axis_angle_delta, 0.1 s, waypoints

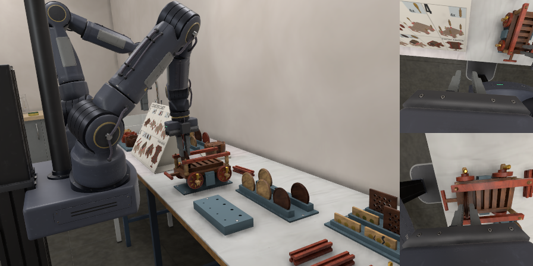R 380 20 139, 3 0 -100, 100 0 3, 14. L 319 264 292, 0 0 -100, -1 -100 0, 26. Base. Camera -44 -1048 440, 41 89 -20, 90 -43 -8

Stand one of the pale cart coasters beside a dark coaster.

right position: 0.2 -0.2 4.2; rotation: 0.24 0.97 0.03 0.1
left position: 0.0 0.0 0.0; rotation: -0.24 0.22 -0.95 0.6
base: 0.0 0.0 0.0
